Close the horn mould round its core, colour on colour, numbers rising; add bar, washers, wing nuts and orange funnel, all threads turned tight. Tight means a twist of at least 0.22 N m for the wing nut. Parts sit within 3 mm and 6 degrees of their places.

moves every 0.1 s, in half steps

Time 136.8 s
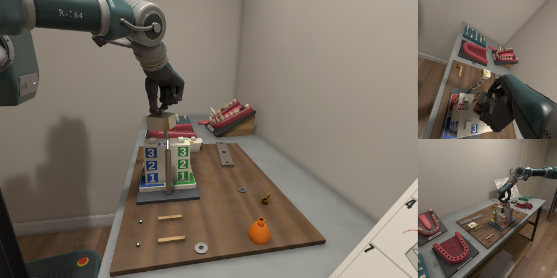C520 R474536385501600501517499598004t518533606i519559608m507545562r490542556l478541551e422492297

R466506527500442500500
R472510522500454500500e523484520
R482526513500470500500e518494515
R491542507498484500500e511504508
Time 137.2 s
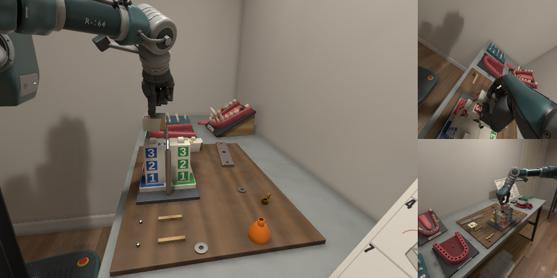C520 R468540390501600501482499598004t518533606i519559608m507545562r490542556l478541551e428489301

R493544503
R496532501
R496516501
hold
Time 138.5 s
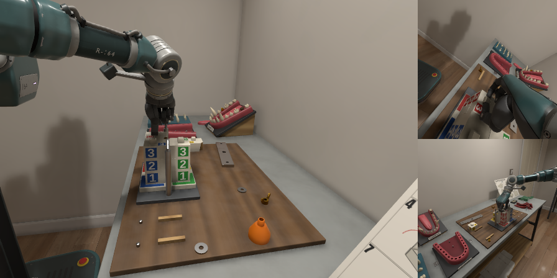C520 R469552389501600500478500597004t518533606i519559608m507545562r490542556l478541551e430492302

hold
hold
R498500500t499503499i500494497
Rt500501499i500498499
R498498502t500499500i500501500
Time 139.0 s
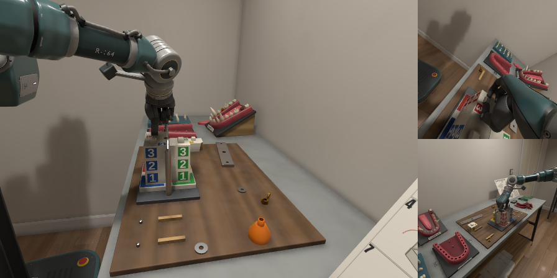C520 R469552389501600500478500597005t518533606i518560608m507545562r490542556l478541551e430492302

R498494502
R498478502t500497501i500502500
R499458506t500497501i500502500
R506444525t500494500i500507500m500499503r500499502l500499501
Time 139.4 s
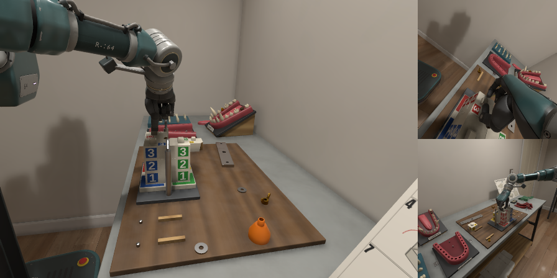C520 R469549389501600500478500597008t518531607i518561608m507545562r490542556l478541551e430491302

R519442549500502500500t499496500i499506500m500498507r500499504l500499503e533468535
R531476576m500499509l501497504e550464556
R539516591500502500500t499500500r500499506l501499505
R542542599m499500505
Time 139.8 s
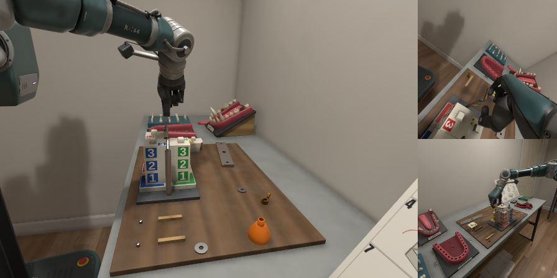C520 R476543404500600500479500598014t517526607i517568608m507543571r490541561l479539555e440485314

R543550602500502500500r500499504l500500503
R541554603502504498500
R541552603502504498500r500500502l500500502e552518599
R542550597e545524602
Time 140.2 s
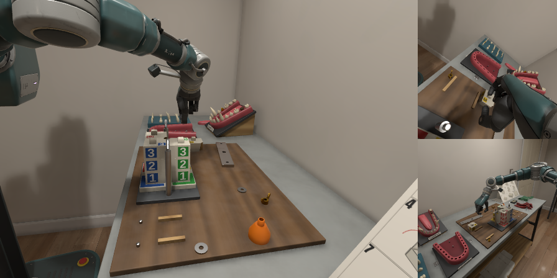C520 R486554427500600500480500598014t517526607i517568608m506543574r491540565l479539558e453487336

R539548591500502498500e536532596
R530554571e525540577
R521556550502502498500e516536557
R510548526e509532534
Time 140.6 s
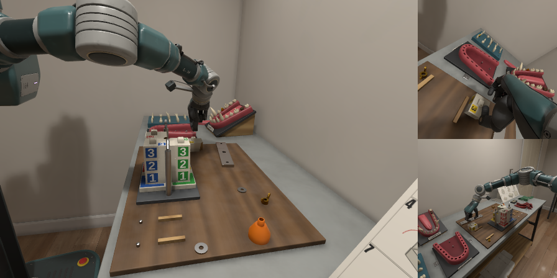C520 R492564442500600500481500598014t517526607i517568608m506543574r491540566l479539559e459494353

R501534508
R498516502
hold
hold
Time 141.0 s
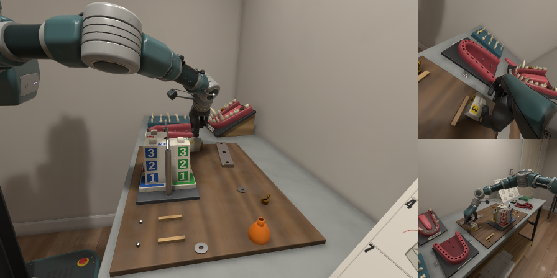C520 R493570444500600501482499598014t517526607i517568608m506543574r491540566l479539559e459497355

R498500502
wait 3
R496508499498502500500t500505500i500494500
R494520499
R494524501i501494500
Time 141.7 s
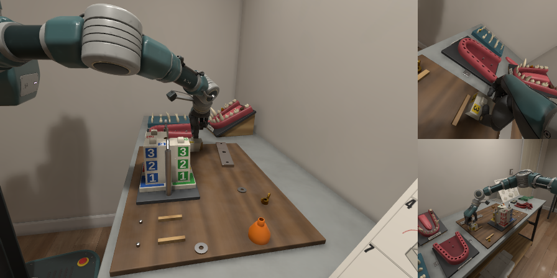C520 R493572444500600500483500598009t517530607i517564609m506543574r491540566l479539559e459498355

R498520502i501494500m500501501
R498510502i501494500
Rt501502500i500499499
Rt501500499i500498498
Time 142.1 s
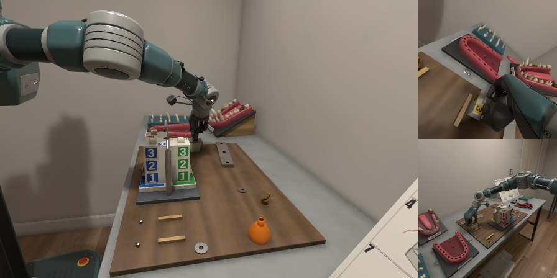C520 R493575444500600500483500598005t517531607i518559609m506544574r491540566l479539559e459499356

Rt501503498i501496497m500500498r500500498l500500499
Rt500505497i501492496m500500497r500500497l501500497
Rt500506497m500500497
R498496502t500507497i501491496m500500497r500500497l501501497
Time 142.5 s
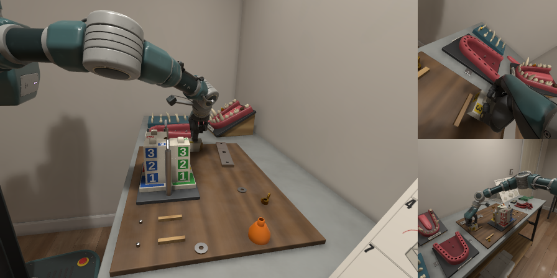C520 R493575444500600500483500598004t518532606i518559608m506544572r491540563l479539557e459499355

R498482502m500500497r499500497
R498466500500502500500m500500497l500500498
R495454491500508500500m500500497r500500497l500500498
R495452481498518500500e492458472
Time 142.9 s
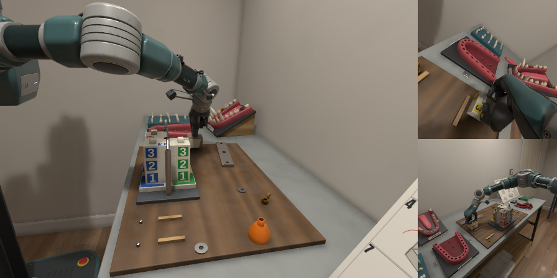C520 R493569443500600500485500599004t518532607i518559608m506544568r490540560l479540554e459496353

R493452467498530500500m500500497r500501497l500501498e486444459
R491452452500542500500e476432444
R489450442500550500500m500500497l500501498e468434432
R487446437500554500500e464448430
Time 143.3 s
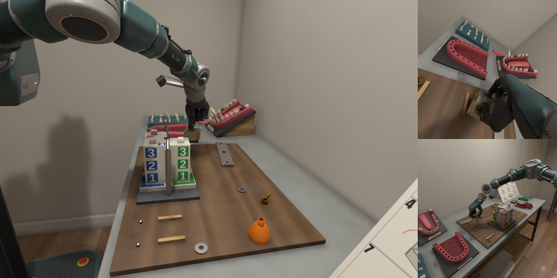C520 R492560435500600500509500600004t518532607i518559608m506544565r490541557l478541552e454482342

R487446439500556500500m500501498r500501499l500501499e460462427
R487446439500558500500e460480429
R487446439498558502500e462500430
R489444440498556500500r499502499e463504436
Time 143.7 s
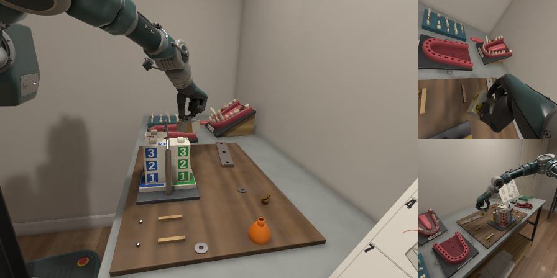C520 R489547419500600501554500584005t518532607i518559608m506545563r490542556l478542551e445477325

R491446438500556500500
R489446438500556500500
R487446439498556500500e468500459
R489448440498556502500e473506466
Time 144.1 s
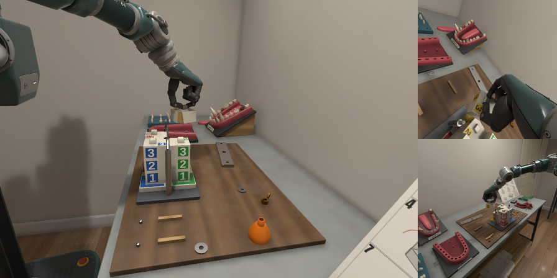C520 R487536405501600501583499556005t518532607i518559608m506545563r489543556l478542551e437476314

R490458444498552502500e476502472
R491472452498544502500e481498481
R493506465498532502500e490502488
R493544477498522502500
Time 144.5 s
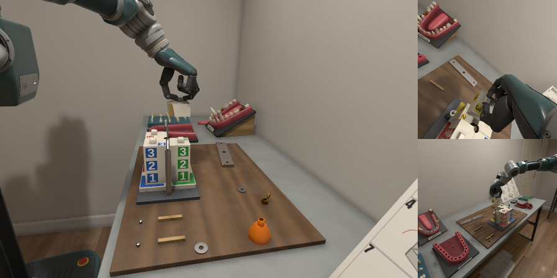C520 R486531395500600501597500526005t518532607i518559608m506545563r489543556l478542551e433477310

R496566489498512500500
R498572498
R498556502500500500500e510536498
R496534501
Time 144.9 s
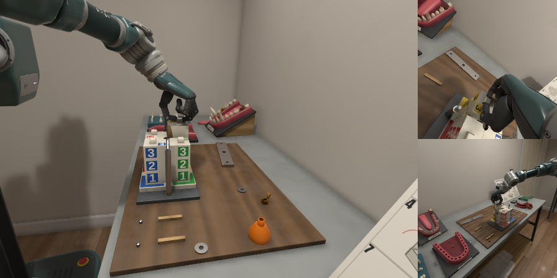C520 R486544393500600500598500521005t518532607i518559608m506545563r489543556l478542551e436482310

R496514499
hold
hold
hold
hold
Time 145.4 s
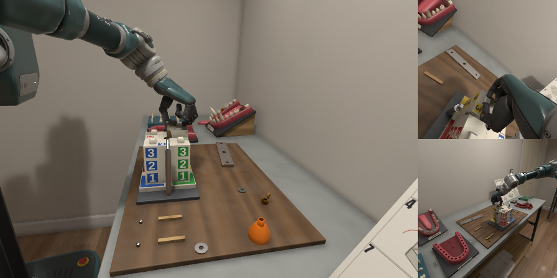C520 R486547393500600501598500521005t518532607i518559608m506545563r489543556l478542551e436484310

R496510497500498500500
R495522495500496500500
R497524495
R496520499
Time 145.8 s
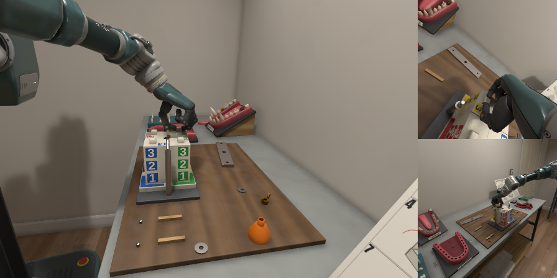C520 R485550392500600501597500522005t518532607i518559608m506545563r489543556l478542551e436486309

R496512501
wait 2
Rt499503498i501495498
R498502502t501500500i500499500
R498500500t500499500i500501500
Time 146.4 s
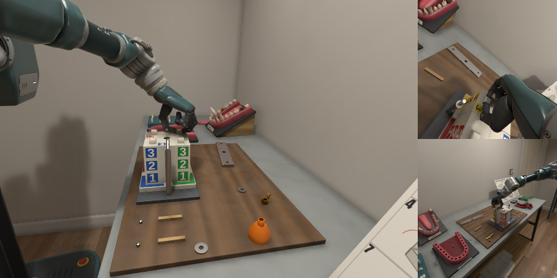C520 R486552392500600501597500522005t518532607i518559609m506545563r489543556l478542551e436486309

R498496500t500498500i500502500
R496486501t500497501i500503500
R496472501t500496501i500503500
R496456501t499495500i499507500m500499504r500498504l501498502
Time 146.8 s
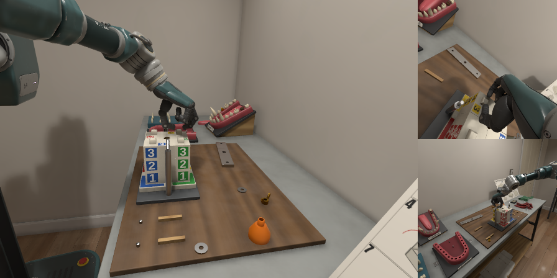C520 R485548392500600501597500522011t518528607i518563609m506545563r489543556l478542551e435485308

R496448501t499497499i499505499m500500506r500499503l500499503
R498458502m500500506r500498507l501498506
R498472502m500500506r500500504l500499504
R498486502m500499505r500500504
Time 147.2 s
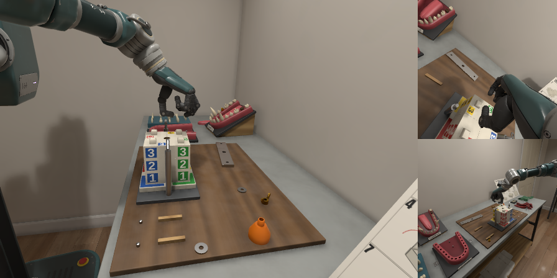C520 R485540392500600501597500522015t517526606i517567608m506544571r490541562l478540557e434483308

R498494502m500499504r500500502l500500502
Rr500500502
Rl501500502
Rr500500501
Rt501498504i500504506m500500505
Rt501488514i498515515m499504521r500499501
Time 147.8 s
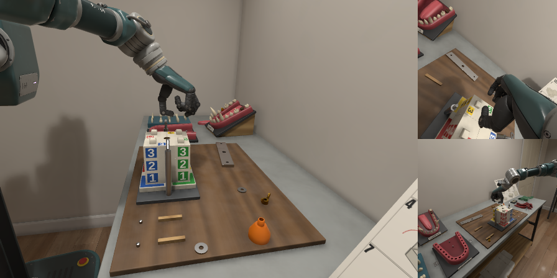C520 R485540392500600501597500522017t517525609i517570612m506543577r490541565l479539559e434483308

Rt500474517i503528516m499525542
Rt500469512i505530509m500549543
Rt499474503i506520501m500557527
Rt498486499i505507500m501536508
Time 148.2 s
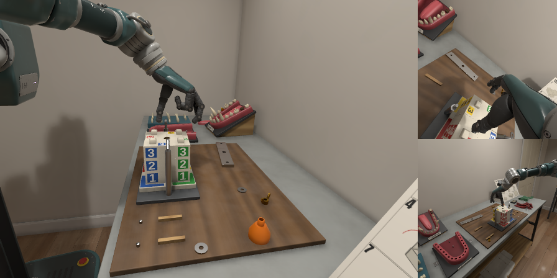C520 R485540392500600501597500522094t517491624i522603625m505596625r490540566l479539559e434483308

Ri503503500m501519501
hold
hold
R508506513500502500500t499503501i500497501m500496500e510490514
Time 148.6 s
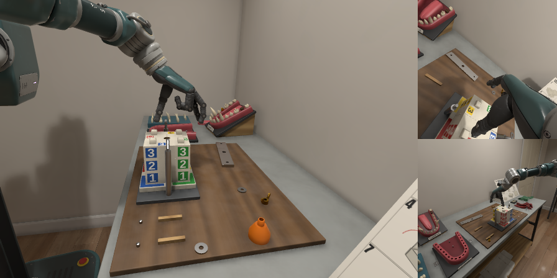C520 R486540392500600501598500522096t516488623i524604625m506606626r490540566l479539559e434483308

R522516528500504498500t499508501i500492500m500490499
R543530549500506498500t500511501i500489500m500489499
R559542568500508500500t500512500i500490499m500488500
R567548577500508498500t500511500i500490500m500487501e563498592
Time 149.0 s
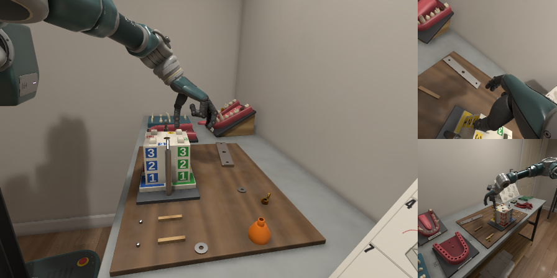C520 R496548404500600501598500517075t515501624i524591625m506592625r490540566l479539559e443481320

R569550579500510498500t500512500i500488500m500488500e558506598
R569550579501510496500t500504500i500498500m500499500e553518601
R571550580501510496500t500508500i500497500m500498500r500500499l500500499e547526604
R567548575500510498500t500503500i500497500m500496500r500500501l500500501e537530601
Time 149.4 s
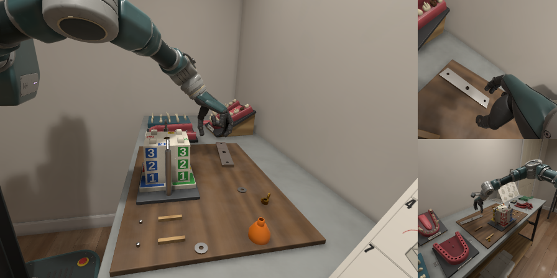C520 R512559421501600500599499510059t515511624i524584625m506585625r490540565l478539559e455484342

R560546570500508498500t500504500m500495500r500500501e528536593
R546548554501506496500t500502500i500499500m500499500l501500501e521542576
R531552537t500508500i500497500m500497500r500500498l501500498e514542557
R515544519500502498500t500501500i500499500m500499500r500500499l500500499e507532533
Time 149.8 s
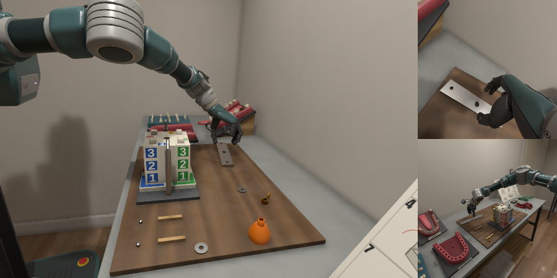C520 R522570432502600500600498507049t515516624i524580625m506581625r490540565l479539559e459492359

R505532505500502498500t500499500e504522517
R500516500r500500501l500500501
hold
hold
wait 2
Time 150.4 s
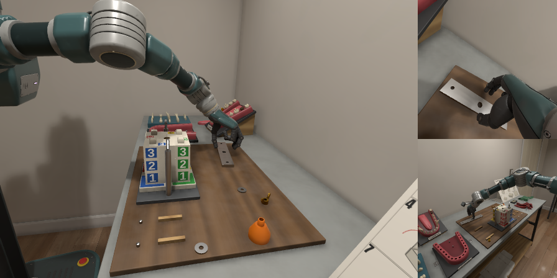C520 R522573432502600501600498506052t515514624i524580625m506581625r490540566l478539560e460494361

R496510501t500505500i500495500m500495500
R496522501
R496526501500498500500t500505500i500495500m500495500
R498522502t500504500i500495500m500495500
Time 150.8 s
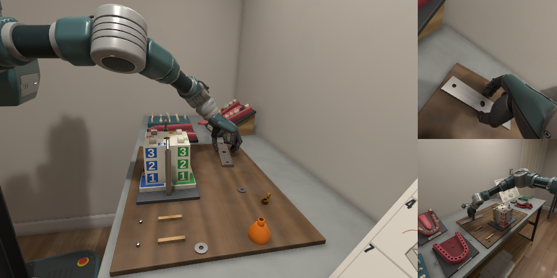C520 R522577432502600501600498506043t515518624i524576625m506576625r490540566l478539560e460496362

R498514502t500504500i500495500m500495500
Rt500499500i500495500m500495500
Ri500499500m500495500
Rt501512498i500495499m500495498r500500499l500500499
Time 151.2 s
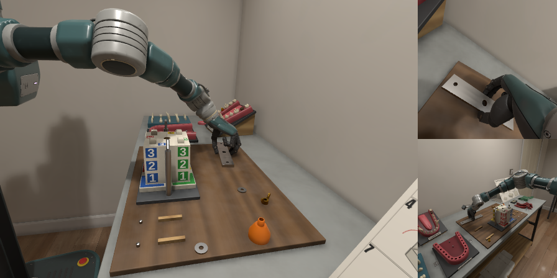C520 R522579432502600501600498507038t515518625i524571626m506571626r490540566l478539560e460498362

Rt502525494i499490497m500492496r500500497l500500497
Rt503534490i498485496m500488495l501500497
R496494499m500487495r500500497
R496480499i498484496m499485495r500500497l501501498
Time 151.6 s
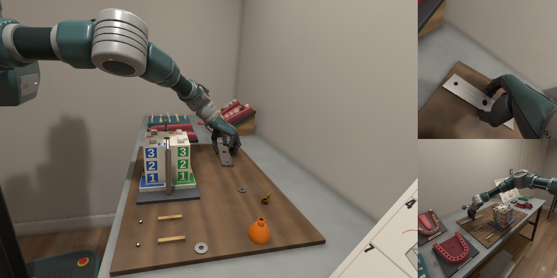C520 R522579432502600501600498507034t515521624i523570625m507571625r490540563l479539557e460498362

R494458497l501501498
R484432485r500500497l500500498e493458469
R469416467500498500500m500486495l500500498e488446448
R449420448500496500500r500501497l500500498e481448426
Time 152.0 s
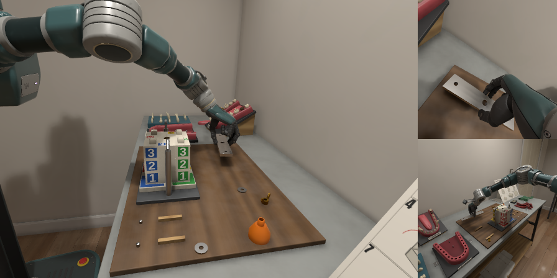C520 R519567428502600501600498507034t515521624i523570625m506570625r490540560l479540554e459489355

R438432432500494500500e472458407
R431438425500494502500r500501498l500501498e465470400
R429438422500494502500e456474400
R429438424500492500500e448478401
